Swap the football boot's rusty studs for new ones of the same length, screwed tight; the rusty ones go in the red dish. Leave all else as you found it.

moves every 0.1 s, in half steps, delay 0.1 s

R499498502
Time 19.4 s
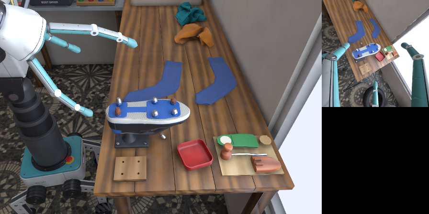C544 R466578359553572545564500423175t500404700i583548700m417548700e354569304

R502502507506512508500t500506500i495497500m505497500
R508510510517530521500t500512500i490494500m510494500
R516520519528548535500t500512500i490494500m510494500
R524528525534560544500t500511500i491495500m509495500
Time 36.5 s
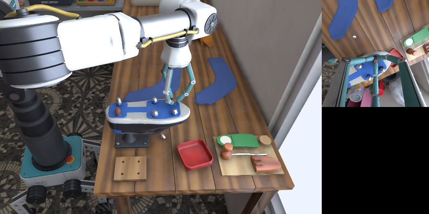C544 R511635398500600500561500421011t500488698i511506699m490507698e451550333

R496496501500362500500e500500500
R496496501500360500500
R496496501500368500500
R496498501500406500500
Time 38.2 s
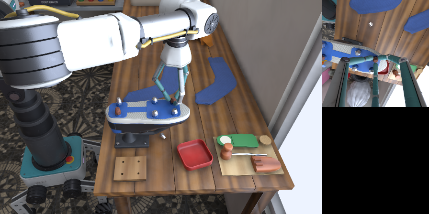C544 R511635398500600500592500461020t500484698i514508699m486509699e450549334

R498496501500640500500t500496501m496502500
R498498501500640500500i501501500
R498496501500638500500t500499500e497488503
R498496501500638500500i499499500
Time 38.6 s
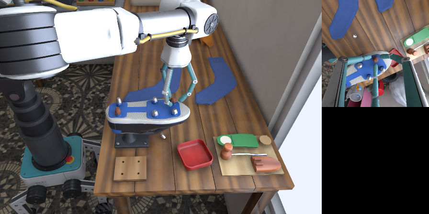C544 R511635398500600500535500406031t500479699i519512699m481511699e450546335

R498498501500638500500
R498498501500640500500e499484510
R497496503498640499500
R497496503498640499500
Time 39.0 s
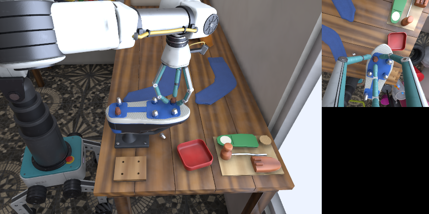C544 R511635398500600500456500410031t500478699i519511699m481511699e449542336

R498496501500638500500e496484507
R498498501500638500500
R498498501500640500500
R498498501500640500500
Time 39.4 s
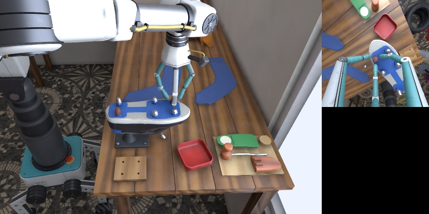C544 R511635398500600500405500470031t500478699i519511699m481511699e448538339

R497496503500640500500e496478514
R496496501500638500500
R498498501500638500500
R498498501500638500500e499486512
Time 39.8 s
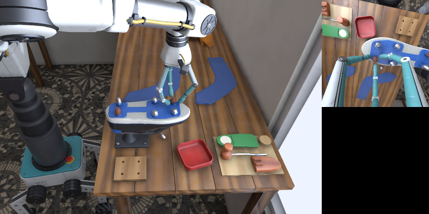C544 R511635398500600500413500549031t500478699i519511699m481511699e447533342

R498498501498640499500e500494506
R498498501500640500500e502502501
R498498499500640500500e502502501
R498496501500632500500t500502500i498499500m501499500
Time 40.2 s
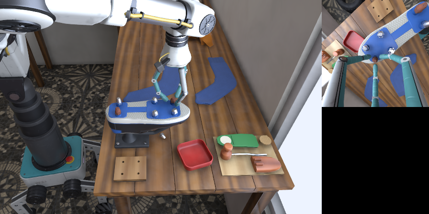C544 R511635398500600500476500597031t500478699i519511699m481511699e447531343

R498496501500592500500t500507500i496498500m506496500
Rt500509500m508495500
Rt500504500i497498500m503498500
R498498501500494500500t500503500i497498500m503498500
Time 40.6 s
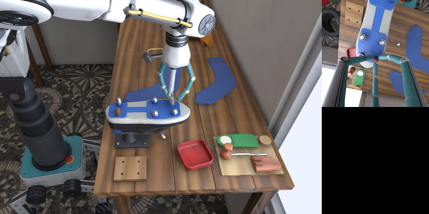C544 R511635398500600500525500597018t500486699i515509699m487507699e446529344

R498498501500454500500i497498500m499501500e506522485
R498498501500410500500i498499499m503498499
R498498501500380500500t500506498i493496497m509495497
R498498501500366500500t500508497i490494496m513494495e509538475
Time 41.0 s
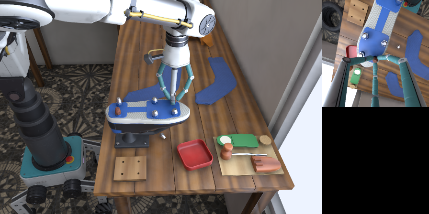C544 R511635398500600500504500600016t500486699i512507699m486507699e447532343

R498496501500362500500t500510496i488492495m515493494
R497496503500360500500t500512496i487491495m517492494
R497496503500360500500t500513495i485491494m518491493e507534481
R497496503501360498500
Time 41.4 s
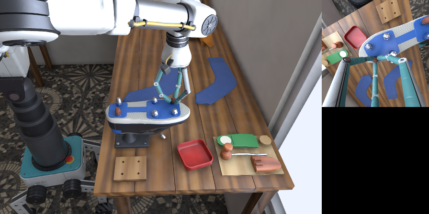C544 R511635398500600500424500565013t500488699i511506698m488506699e448538339

R496496501501362498500t500514495i483491493m518490493
R496496501501362498500t500516494i480490492m520489491e506532485
R495496503498362499500m521488491
R497496503498360499500t500518493i479489491m523488490
